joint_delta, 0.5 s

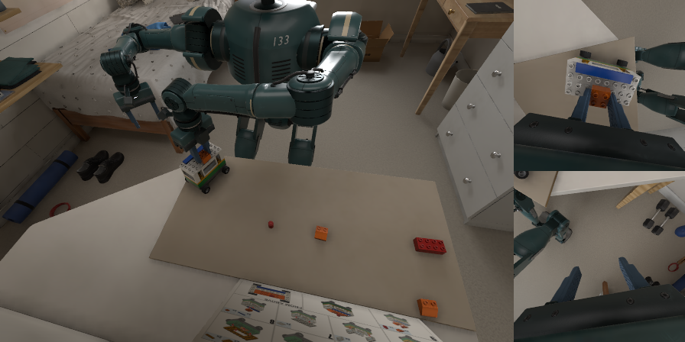R joints 120 105 -112 136 -90 100 -18, 259 -390 131, 0 0 -100, 77 -63 0, 69. L joints 99 -6 -96 88 -81 84 -16, 360 -119 133, 0 0 -100, -95 32 0, 31. Torso joints 309. Base. Camera 744 225 653, -56 -25 -79, -32 95 -7

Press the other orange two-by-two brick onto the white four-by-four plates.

R500499500498501500499500 L492499493501495494501469 B500500500
